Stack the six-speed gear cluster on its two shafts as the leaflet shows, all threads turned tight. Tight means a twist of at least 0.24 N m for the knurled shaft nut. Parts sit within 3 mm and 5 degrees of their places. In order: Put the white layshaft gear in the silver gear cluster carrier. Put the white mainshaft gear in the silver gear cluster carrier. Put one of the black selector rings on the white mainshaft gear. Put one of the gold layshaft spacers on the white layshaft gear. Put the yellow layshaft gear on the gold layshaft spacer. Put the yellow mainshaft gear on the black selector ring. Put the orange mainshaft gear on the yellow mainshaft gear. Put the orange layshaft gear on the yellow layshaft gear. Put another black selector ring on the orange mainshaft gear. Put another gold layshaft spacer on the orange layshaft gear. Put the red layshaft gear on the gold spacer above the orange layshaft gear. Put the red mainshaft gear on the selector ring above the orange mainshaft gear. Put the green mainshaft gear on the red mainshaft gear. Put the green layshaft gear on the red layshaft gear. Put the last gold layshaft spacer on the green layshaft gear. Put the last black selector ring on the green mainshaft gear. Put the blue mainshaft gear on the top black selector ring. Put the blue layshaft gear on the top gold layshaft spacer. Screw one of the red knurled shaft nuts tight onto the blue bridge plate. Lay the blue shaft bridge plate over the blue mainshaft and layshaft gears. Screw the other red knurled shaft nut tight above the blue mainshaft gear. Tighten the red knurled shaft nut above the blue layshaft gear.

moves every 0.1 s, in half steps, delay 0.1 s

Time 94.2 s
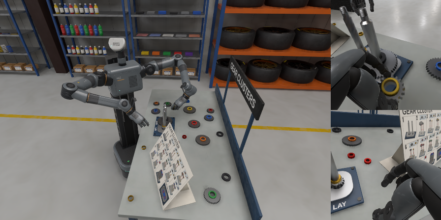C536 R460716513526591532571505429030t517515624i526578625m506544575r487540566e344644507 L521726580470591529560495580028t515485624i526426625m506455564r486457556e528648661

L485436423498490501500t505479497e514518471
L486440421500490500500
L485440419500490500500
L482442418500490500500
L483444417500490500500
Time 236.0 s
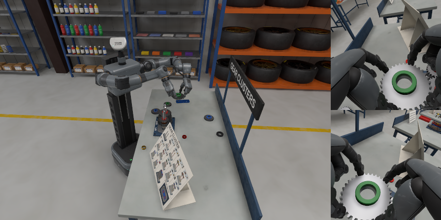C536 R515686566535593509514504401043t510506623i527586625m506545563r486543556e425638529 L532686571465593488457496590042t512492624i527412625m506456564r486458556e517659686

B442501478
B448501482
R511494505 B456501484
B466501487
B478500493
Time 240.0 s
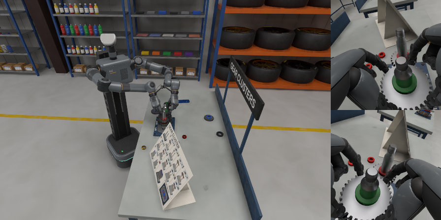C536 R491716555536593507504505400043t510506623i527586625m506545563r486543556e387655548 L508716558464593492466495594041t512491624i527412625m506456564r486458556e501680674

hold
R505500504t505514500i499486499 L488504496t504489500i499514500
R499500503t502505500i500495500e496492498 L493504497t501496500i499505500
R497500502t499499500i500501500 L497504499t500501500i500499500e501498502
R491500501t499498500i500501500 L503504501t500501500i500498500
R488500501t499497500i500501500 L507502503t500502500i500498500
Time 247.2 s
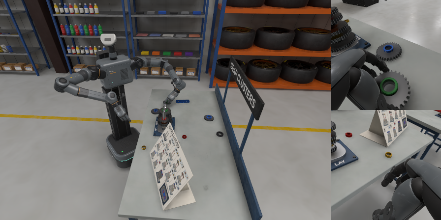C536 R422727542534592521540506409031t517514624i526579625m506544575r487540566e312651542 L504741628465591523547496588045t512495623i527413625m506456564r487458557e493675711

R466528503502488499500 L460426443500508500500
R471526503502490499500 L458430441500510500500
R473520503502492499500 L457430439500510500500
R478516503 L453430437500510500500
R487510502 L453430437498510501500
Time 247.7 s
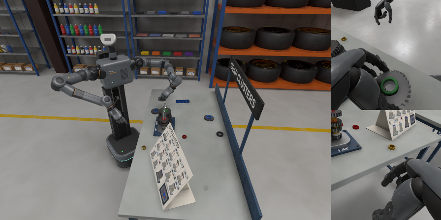C536 R414734543533591525549507413031t517514624i526579625m506544575r487540567e304651547 L492721611468591526555495584045t514496624i527413625m506455563r486457556e497673703

L455432439499510503500t509459493
L456432438501510502500
L456432438500508500500
L456432438500508500500e514494428
L455432439498510501500e511490423
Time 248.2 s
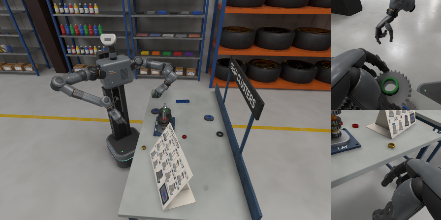C536 R413735543533591526549507413031t517514624i526579625m506544575r487540567e303651547 L480702594470591530562495578046t516496624i527413625m506455563r486457556e502676686

L458436444498510501500
L462444451500506500500
L471456459500504500500
L478466471
L488482486
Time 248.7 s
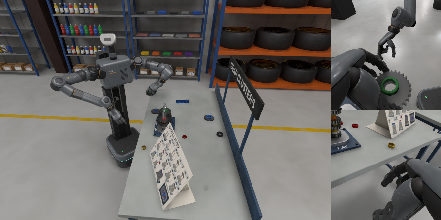C536 R413735543533591526549507413031t517514624i526579625m506544575r487540567e303651547 L470688581472591532568495573046t516496624i527413625m506455563r486457556e503673667

L498492497
hold
hold
hold
hold
B503500500
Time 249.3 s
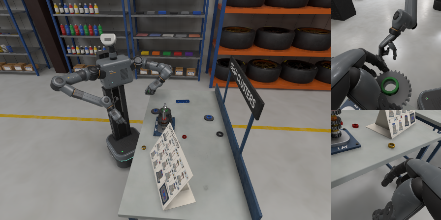C536 R413735543533591526549507413031t517514624i526579625m506544575r487540567e303651547 L469687580471591531568496574046t516496624i527413625m506455563r486457556e503673664

B511500500
R500500500 B522500500
B534500500
B544500500
B552500500
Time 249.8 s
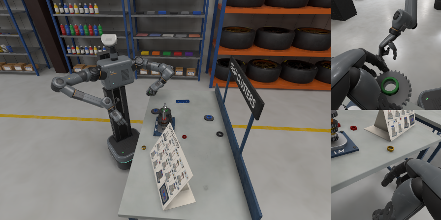C536 R417735537533591525549506413031t517514624i526579625m506544575r487540567e309651540 L474686573472591531568496574046t516496624i527413625m506455563r486457556e508673657

B557500500
B561500500
B563500501
B562500501
B558500500
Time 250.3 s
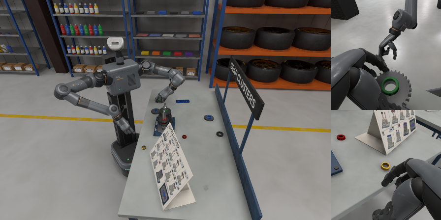C536 R437735510533591525549507413031t517514624i526579625m506544575r487540567e327651515 L493687547471591531568496574046t516496624i527413625m506455563r486457556e527673632

B552500500
B544500500
Lt508459493i496539492 B535500500
B524500500
B513500500
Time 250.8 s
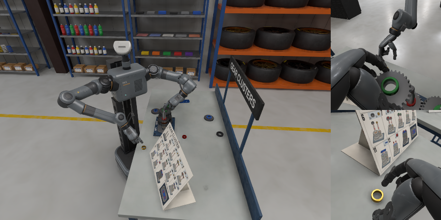C536 R453735488532591526549507413031t517514624i526579625m506544575r487540567e344651493 L510687524471590532568496574046t517496624i527413625m506455563r486457556e543673610

hold
hold
hold
hold
hold
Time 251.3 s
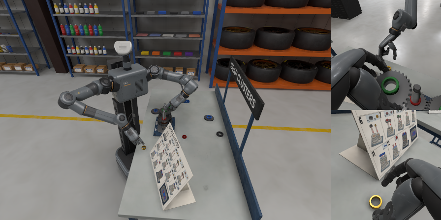C536 R455735486533591525549507413031t517514624i526579625m506544575r487540567e346651490 L511686523472591531568496574046t518496624i527413625m506455563r486457556e545673607

R508516497 L489498509
R512530497 L474496522
R513538498 L466496532
R513546498 L463498534
R511546498 L465500530
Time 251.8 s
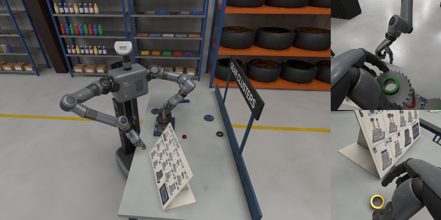C536 R457741485532591526549507413031t517514624i526579625m506544575r487540567e349655488 L507687526472591531568496574046t518496624i527413625m506455563r486457556e546673611

R505540497 L469504525
R502530499 L479512519
R498520501 L487520513
R498510501 L493530507
L497536502
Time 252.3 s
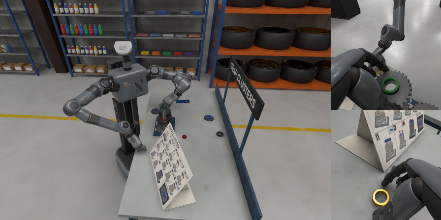C536 R459750485533591525549507413031t517514624i526579625m506544575r487540567e352663486 L500690533472591531568496574046t518496624i527413625m506455563r486457556e545674617

L500536500t505459493
L499532498
R498504501 L499528498
L500524500
L500522500
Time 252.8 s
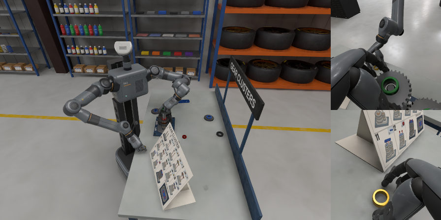C536 R459751485533591525549506413031t517514624i526579625m506544575r487540567e352663486 L499700533471591531568496574046t517496624i527413625m506455563r486457556e544678619

L500522500
L500520500
L500520500
Ri500501501 L500526500
L499532498
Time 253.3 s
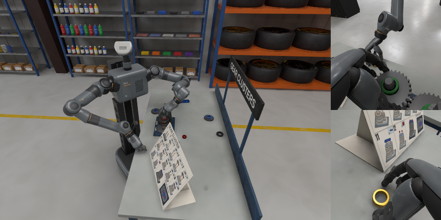C536 R459751485533591525549506413031t517514624i526579625m506544575r487540567e352663486 L499706533471591531568496574046t517496624i527413625m506455563r486457556e544681621

L501536497
Ri500502500 L502536499
L500530500
L499518498
L499506498
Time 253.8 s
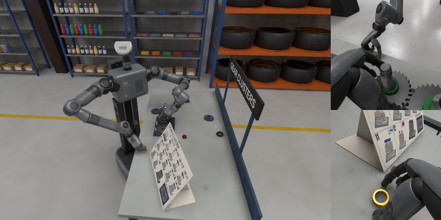C536 R459750485533591525549506413031t517514624i526578625m506544575r487540567e352663486 L499716533471591531568496574046t517496624i527413625m506455563r486457556e542684622

hold
Ri500502500
hold
Rt500503500i500498500 L500504500t504469497i497530496
R498502501t500505500i500495500 L500502500t501489500i499510500
R498500501t500505500 L499500498t500501500i500499500
Rt500504500i500495500 Lt500501500i500499500
Rt500504500i500495500 L500500500t500501500i500498500
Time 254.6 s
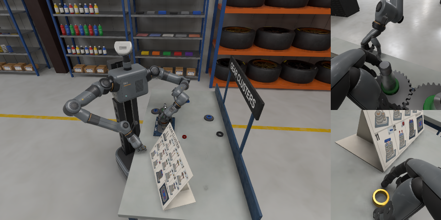C536 R459750485533591525549506413026t517518624i526576625m506544575r487540567e352663486 L499717533472591531568496574048t517498624i527412625m506455563r486457556e542684622

Rt500504500i500495500 Lt500501500i500498500e503492501
Rt500504500i500495500 Lt500505500i500495500m500501502r500501502
Rt500504500i500495500 Lt500509500i501492500m500501505r500501505
Rt500505500i500495500 Lt500506500m500500506r500503506
Rt500502500i500499500 Lt500502500m500500506r500502506
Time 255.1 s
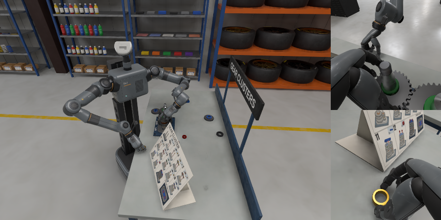C536 R458750485533591525549507413018t517523624i526570625m506544575r487540567e352663486 L499717533472591531568496574057t517504624i528405625m506456565r487458558e542684622

Rt500507498i499493498m500500499r500500499 Lm500500506r500501505
Rt501514496i499485495m500500497r500500497 Lm500501505r500500504
Rt501517496i498483495 L501500502
Rt501510498i499490498m500500497r500500497
Rt502508498i500492498m500500497r500500497
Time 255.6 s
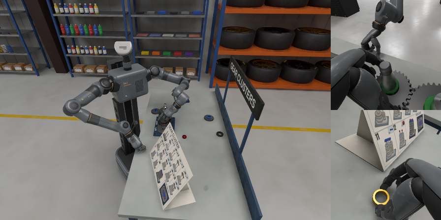C536 R458750485533591526549507413015t516524623i525567625m506544572r487540564e352663486 L499717533472591531568496574061t517506624i528402625m506456574r487460566e542684622

R500500500m500500497r500500497
Rm500500497r500500497
Rt502508499m500500497r500500497 L503490498
Rm500500497 L507476493
Rm500500497r500501498 L514460488
